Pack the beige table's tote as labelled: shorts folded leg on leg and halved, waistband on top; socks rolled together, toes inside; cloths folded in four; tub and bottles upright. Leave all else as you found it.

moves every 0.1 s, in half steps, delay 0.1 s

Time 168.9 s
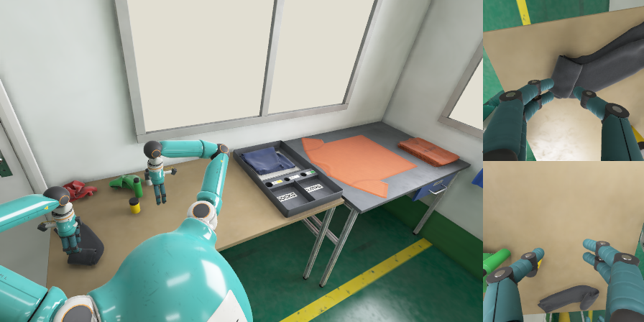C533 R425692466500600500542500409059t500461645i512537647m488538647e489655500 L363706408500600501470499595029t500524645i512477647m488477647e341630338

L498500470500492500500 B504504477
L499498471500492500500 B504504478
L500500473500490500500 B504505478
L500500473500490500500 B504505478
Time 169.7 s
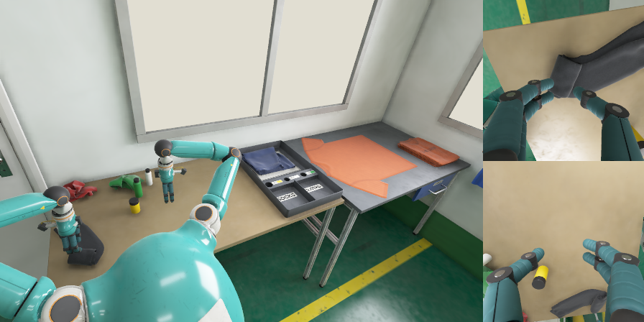C533 R435692470500600500529500404059t500461645i512537647m488538647e502655494 L363706408499600500470500595029t500524645i512477647m488477647e332631342

L498500477499494498500e501498477 B503504483
L499500481499494498500 B503503485
L498500484500494500500 B502503486
L499500486500494500500 B502503487
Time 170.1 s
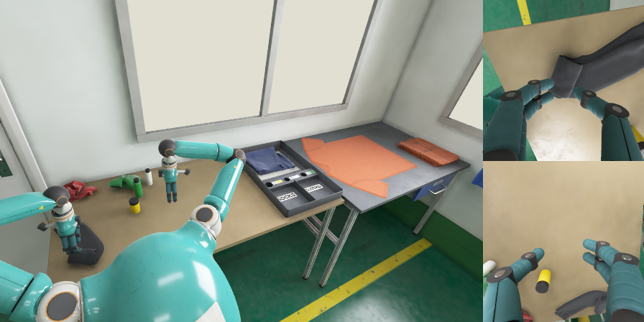C533 R438692470500600500525500403059t500461645i512537647m488538647e507655492 L363706408500600500470500595029t500524645i512477647m488477647e329631343

L499500486500496500500 B502502489
L498500487500496500500 B502502490
L500500490 B502502492
L501500492500498500500 B501501493
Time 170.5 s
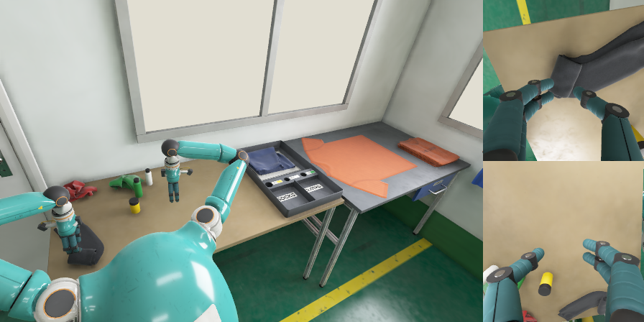C533 R441692471500600500521500402059t500461645i512537647m488538647e510655490 L363706408500600500470500595029t500524645i512477647m488477647e326632344

L500500493500498500500 B501501495
B500501496
L499500498
hold
